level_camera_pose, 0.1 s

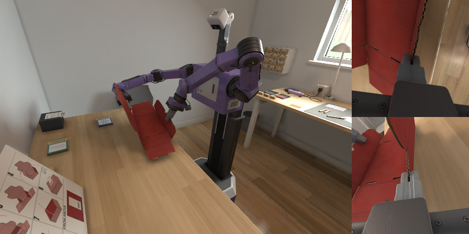R -281 454 993, 52 36 -77, -85 33 -41, 2. L -28 447 858, -43 90 -2, 82 40 40, 2. Base. Camera 579, 2 45 89, 100 -3 0
R430613498552536423415533459002 L493612465457590498582540540002 B500500500

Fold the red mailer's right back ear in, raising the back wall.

R430614498548540422417491445000 L491612466454589492579544542000
